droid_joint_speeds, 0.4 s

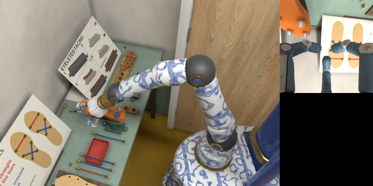R joints 35 19 17 112 -2 11 -66, 594 -179 220, 61 -14 -78, 57 76 30, 22, tips 0 -19 133, 17 9 132, -17 10 132. Torso joints 529. Base. Camera 371 411 1178, -2 -58 -81, -100 7 -3

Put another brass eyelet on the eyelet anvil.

[-0.43, 0.60, -0.11, -0.63, -0.12, 0.50, 0.16, 0.84, 0.000, 0.000, 0.000, 0.000, 0.000, 0.000, 0.000, 0.000, 0.000, 0.000, 0.000, 0.000, 0.000]
